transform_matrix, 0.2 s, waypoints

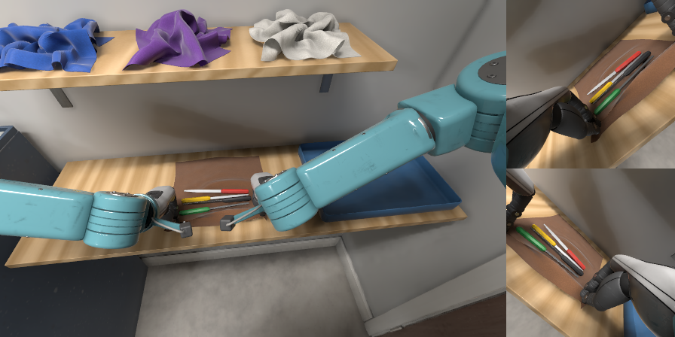R 450 -60 39, 2 0 -100, 100 0 2, 0, tips 13 40 124, 21 44 123, 2 46 125. L 456 144 15, 1 0 -100, -100 0 -1, 0, tips 14 -41 125, 21 -46 124, 6 -50 126. Base. Camera 167 -9 490, 67 -8 -74, -12 -99 0
right matrix: 0.005 1.000 0.023 0.450 1.000 -0.005 -0.004 -0.060 -0.004 0.023 -1.000 0.039; gripper: 0.000; thumb: 0.013 0.040 0.124; index: 0.021 0.044 0.123; middle: 0.002 0.046 0.125
left matrix: -0.003 -1.000 0.006 0.456 -1.000 0.003 -0.001 0.144 0.001 -0.006 -1.000 0.015; gripper: 0.000; thumb: 0.014 -0.041 0.125; index: 0.021 -0.046 0.124; middle: 0.006 -0.050 0.126
base: 0.000 0.000 0.000

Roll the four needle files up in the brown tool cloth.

right matrix: 0.005 1.000 0.023 0.451 1.000 -0.004 -0.004 -0.061 -0.004 0.023 -1.000 0.039; thumb: 0.019 0.065 0.113; index: 0.019 0.031 0.116; middle: 0.005 0.037 0.120
left matrix: -0.002 -1.000 0.006 0.457 -1.000 0.002 0.000 0.144 0.000 -0.006 -1.000 0.021; thumb: 0.018 -0.069 0.112; index: 0.019 -0.032 0.117; middle: 0.005 -0.041 0.121
